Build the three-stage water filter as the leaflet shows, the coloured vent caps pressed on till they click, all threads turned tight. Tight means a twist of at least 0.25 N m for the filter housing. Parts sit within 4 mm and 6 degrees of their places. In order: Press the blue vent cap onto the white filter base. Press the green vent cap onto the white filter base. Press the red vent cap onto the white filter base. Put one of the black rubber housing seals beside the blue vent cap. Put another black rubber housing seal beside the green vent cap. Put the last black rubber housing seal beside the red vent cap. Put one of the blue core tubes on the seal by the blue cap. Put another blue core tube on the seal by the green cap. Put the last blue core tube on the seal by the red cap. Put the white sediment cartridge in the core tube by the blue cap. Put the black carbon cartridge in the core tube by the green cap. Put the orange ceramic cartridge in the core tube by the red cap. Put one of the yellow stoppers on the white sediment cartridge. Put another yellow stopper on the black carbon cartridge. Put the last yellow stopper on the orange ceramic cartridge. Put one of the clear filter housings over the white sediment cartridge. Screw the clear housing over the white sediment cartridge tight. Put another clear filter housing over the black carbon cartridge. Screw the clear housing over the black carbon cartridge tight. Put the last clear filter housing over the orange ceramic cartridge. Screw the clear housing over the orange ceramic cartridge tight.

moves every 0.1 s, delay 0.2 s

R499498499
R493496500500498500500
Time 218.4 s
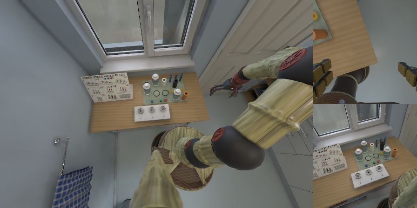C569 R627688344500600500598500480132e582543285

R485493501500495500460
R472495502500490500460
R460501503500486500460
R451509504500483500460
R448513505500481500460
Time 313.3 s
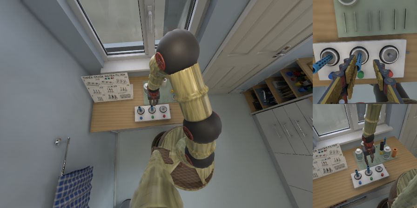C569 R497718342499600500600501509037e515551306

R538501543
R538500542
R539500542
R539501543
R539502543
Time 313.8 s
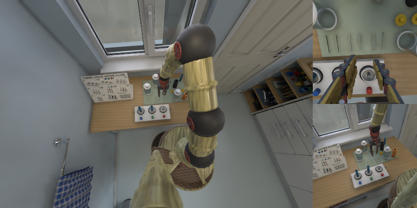C569 R516718364499600499600501509037e529555315

R538501543
R538500543
R538501543
R538501542
R538501542
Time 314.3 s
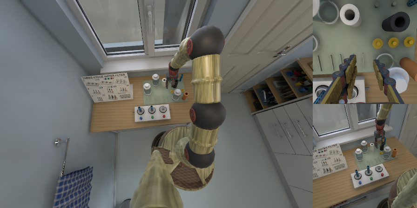C569 R535719386499600499600501508037e541562325

R538500543
R538501542
R538501543
R538502542
R536503540
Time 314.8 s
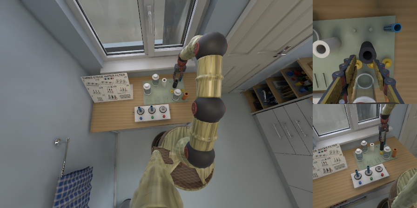C569 R554721408499600499600501508037e551573334

R533505536
R526508527
R517509518
R508506508
R503501502
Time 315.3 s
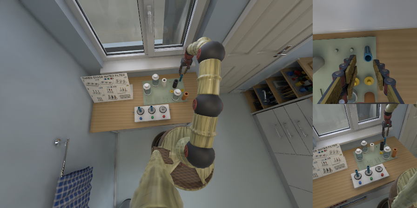C569 R569724425499600499600501509037e560588342

hold
hold
hold
R500506496
R500514494
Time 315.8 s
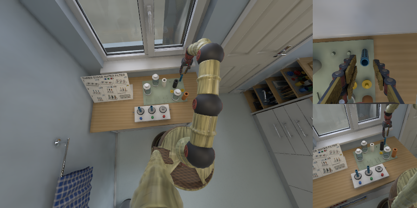C569 R571726427500600500600500508037e561591343

R500522493
R501523497501500500470
R501521498
R501516498
R500507498
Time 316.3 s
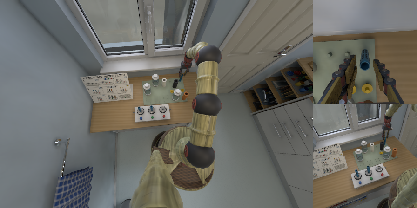C569 R571735426500600500600500508037e562595345

R500501498
hold
R501497499500500500490
R501498499500500500490
R501499499500500500490
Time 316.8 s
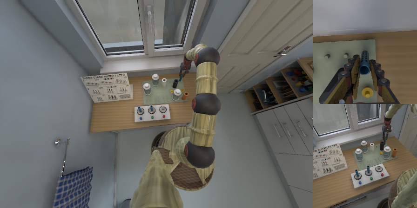C569 R570738425500600500600500508021e562598346

hold
hold
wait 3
R500486498
R500473498
R501457499
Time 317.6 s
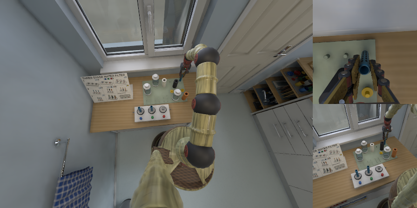C569 R571739426500600500600500508020e562599346

R501449498
R500442498
R497441495
R487448486
R475459475
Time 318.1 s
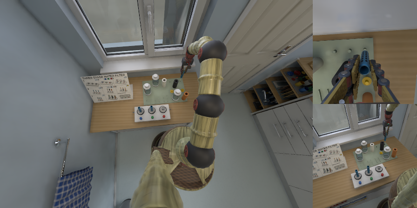C569 R570719425500600501600500508020e561584340

R465476463
R461489458
R461501454
R463506454
R465508452
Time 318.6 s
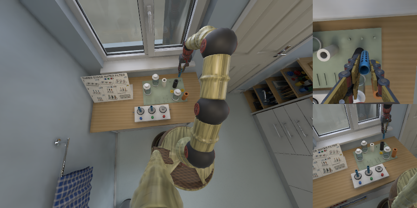C569 R557702413500600501600499508020e554566329

R467508451
R469508449
R470508448
R472508447
R474508446
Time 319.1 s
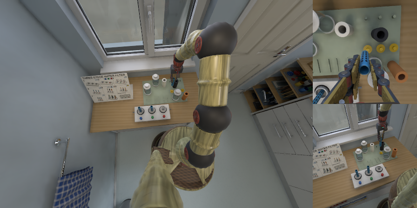C569 R538707387500600501600499508020e543555318

R477508445
R479509445
R481510444
R483511444
R485513447
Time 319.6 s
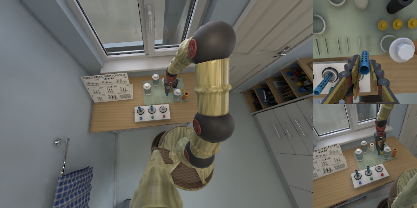C569 R526711363500600501600500508020e537550310

R488516452
R492518464
R496517477
R499511489
hold
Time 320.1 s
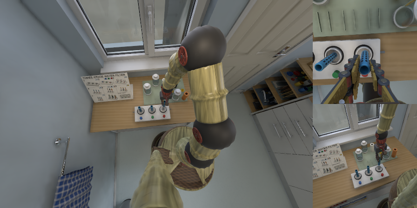C569 R519719339500600501600500508020e529550307

hold
R501498498
hold
hold
hold
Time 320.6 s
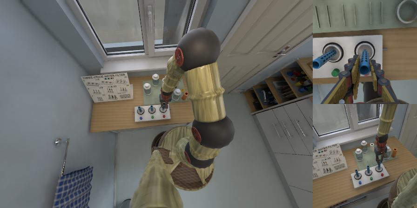C569 R518722336500600500600500508020e528552308

R500499500
hold
hold
hold
R502503498
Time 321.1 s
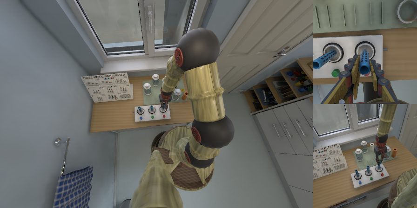C569 R518723337500600500600500508020e528552308

R502507498
R502510499
R501510500
R501512499
R501513499
R501511499
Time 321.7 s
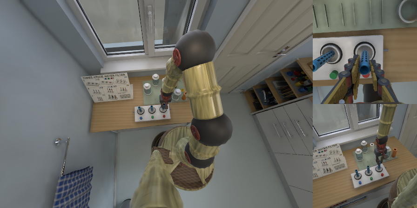C569 R519727337500600500600500508020e527556311

R501508498
hold
hold
hold
R501501499500500500516
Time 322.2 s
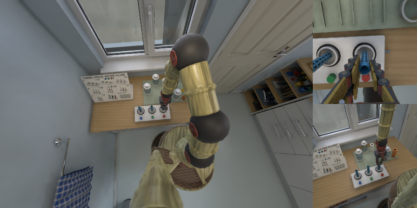C569 R519732336500600500600500508020e526560314

hold
hold
hold
hold
hold
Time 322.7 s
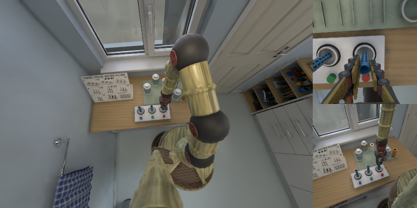C569 R519732337500600500600500508020e526560315

hold
R501497498500500500500
R501496499
R500488499
R500477501
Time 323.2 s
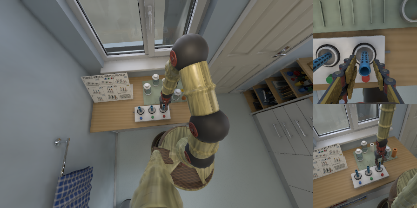C569 R519732336500600500600500509037e526560314

R501467507500498500500
R502465515500496500526
R503474532500492500500
R504486547500489500500
R504497556499487500500
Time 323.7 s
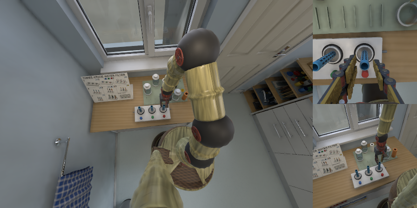C569 R519721340500600501599500511037e529552308

R503501557500486500500
R503503555500486500500
R504502553501486500500
R505502553501487500500
R504503554501487500500
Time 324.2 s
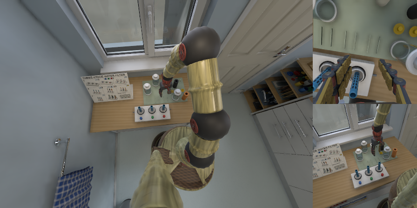C569 R520719366500600499594501533063e532557316

R504504555501487500500
R503504554502487500500
R504505551502487500500
R504506545502489500500
R503506535501491500500
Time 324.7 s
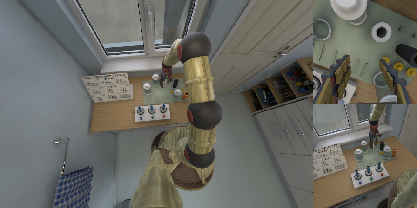C569 R522722394500600499584501554063e534570328

R502506525501494500500
R501503512
R501501503502499500500
hold
hold
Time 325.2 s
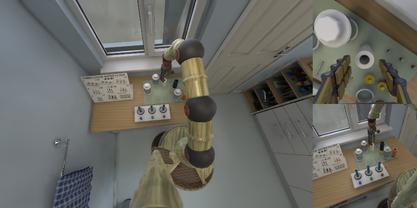C569 R523726410500600499576501565063e535581336

R500498499500500500500
hold
hold
R500506499
R500514498
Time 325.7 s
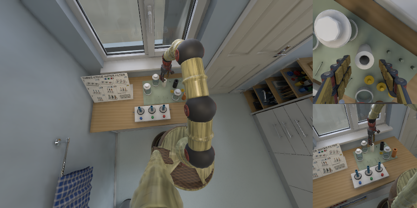C569 R523726410500600500576500566063e535581336

R500522498
R500522499500500500460
R500520498500500500460
R501513499501500500460
R501506498
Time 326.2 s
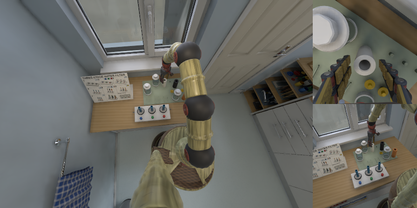C569 R523734410500600499576500566063e534587339

hold
R501498498500500500460
R501498499500500500460
R501498499500500500490
R500498499500500500490
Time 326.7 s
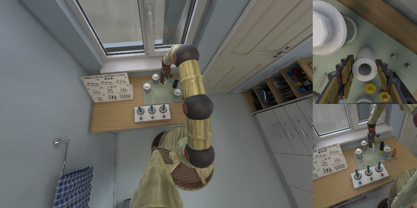C569 R523738410500600500576500566046e534589340

R500498499500500500490
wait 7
R501498498
hold
hold
hold
R500488497
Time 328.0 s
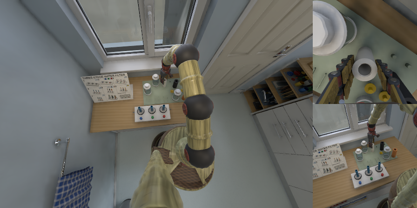C569 R522738410500600500576500566046e534589340

R497477493500501500500
R488469483500504500500
R479470470500507500500
R473472462500508500500
R470473459500509500500
R469476457499509500500
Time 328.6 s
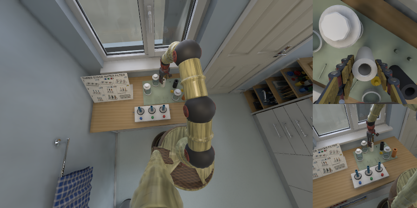C569 R518728404500600500579499562046e531579334

R468478456499510501500
R468479456499510501500
R468478456499510501500
R468478456499509500500
R468478456499509500500
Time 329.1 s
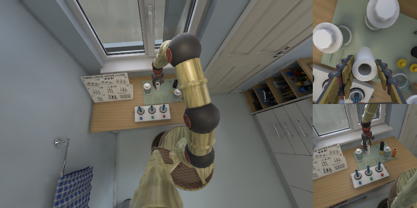C569 R502717383500600501588499548046e523564320

R468478456499510500500
R468478456499510501500
R468478456499510501500
R468479456499510501500
R468480456499510500500
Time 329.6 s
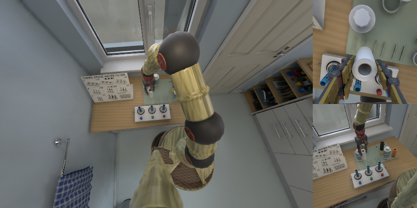C569 R486707362501600501595499532046e516553305

R468481456499509500500
R468484458499509500500
R470490461499509501500
R478500470499507501500
R486507480499504501500
